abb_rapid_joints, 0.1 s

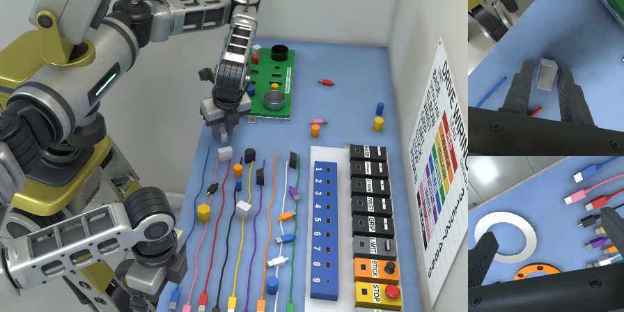R joints 103 72 -93 115 -82 97 -136, 380 -315 982, 0 0 -100, 0 100 0, 110. L joints 75 56 -85 134 87 -102 35, 271 214 879, -18 17 -97, 69 72 0, 27. Torso joints 376. Base. Camera 680 -759 1800, -26 68 -69, 93 36 0
T_ROB_R: MoveAbsJ [102.9,71.6,-92.8,115.0,-82.3,96.8,-136.3], vmax, fine, tool0;
T_ROB_R: g_MoveTo 110.0;
T_ROB_L: MoveAbsJ [75.4,55.6,-85.5,134.0,86.8,-102.0,35.0], vmax, fine, tool0;
T_ROB_L: g_MoveTo 26.9;
Set_torso [375.6];
Set_base [0.0,0.0,0.0];

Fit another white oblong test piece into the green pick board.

T_ROB_L: g_MoveTo 0.1;
